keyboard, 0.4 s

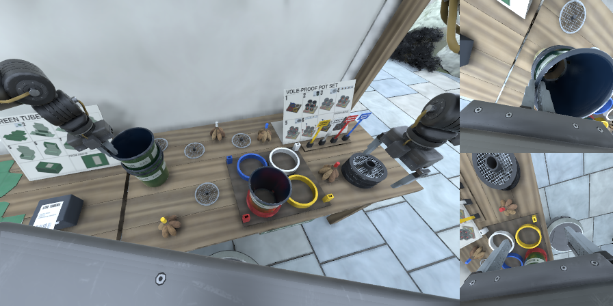R 464 434 274, 0 100 0, 21 0 -98, 110. L -434 490 372, 9 99 5, 87 -10 49, 8. Base. Camera 750, 0 80 60, 100 0 0

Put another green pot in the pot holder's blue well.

L> d4 r89 w1 x8
